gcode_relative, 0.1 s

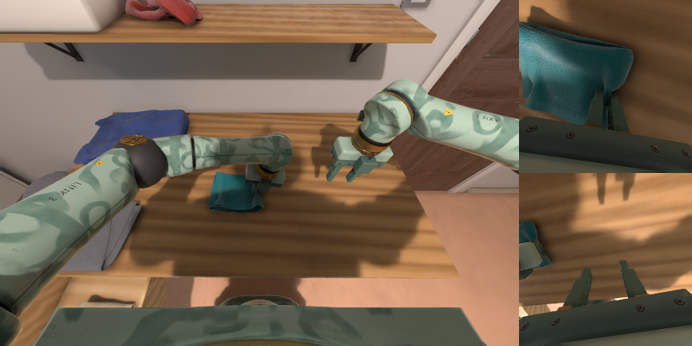R 430 -212 922, 1 9 -100, 2 -100 -9, 45. L 468 8 782, 0 24 -97, 1 -97 -24, 9. Base. Head 0 54. Camera 153 0 1327, 58 0 -81, 0 -100 0

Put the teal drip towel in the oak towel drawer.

T2 G91 G1 X0.0 Y2.1 Z6.0 A-0.4 B-0.2 C-0.1 S4.0
